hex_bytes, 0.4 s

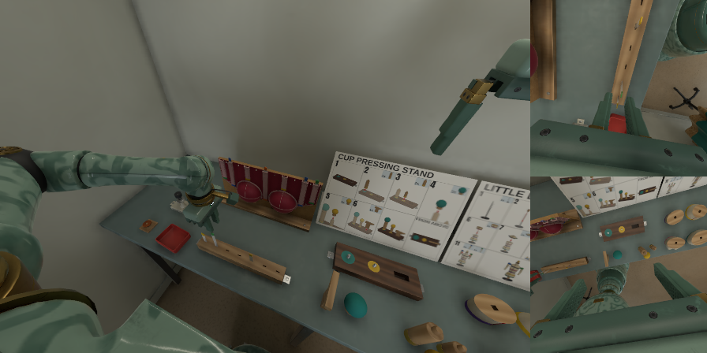R 310 137 199, 0 100 0, 93 0 -37, 110. L -161 473 308, 2 100 0, -38 1 -92, 22. Base. Head 22 42. Camera 636, 0 67 74, 100 0 0

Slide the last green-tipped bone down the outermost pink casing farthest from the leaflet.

8008008008008008000007A7851A4E800800800CD4800800800800800
